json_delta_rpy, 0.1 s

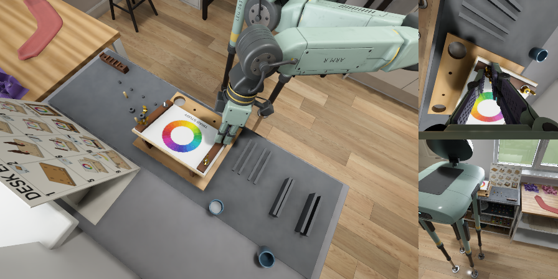R 598 100 892, 26 1 -97, 85 47 24, 12. Base. Camera 807 169 1375, -34 -18 -92, -57 82 5

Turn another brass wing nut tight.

{"arm": {"grip": 0.00}}
